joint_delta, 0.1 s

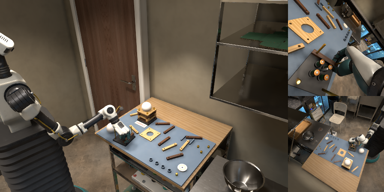R joints 20 1 83 -34 -93 67, 482 -336 50, -5 0 -100, 29 -96 -1, 12, tips 15 34 124, 24 61 125, 6 61 125, -10 43 56, -22 42 50. Torso joints 443. Base. Camera -74 -1300 983, 53 70 -48, 78 -62 -5

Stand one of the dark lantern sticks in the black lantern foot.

R495501496500511508488t500509498i499496499m500495498r500499500l501499500 B500500500
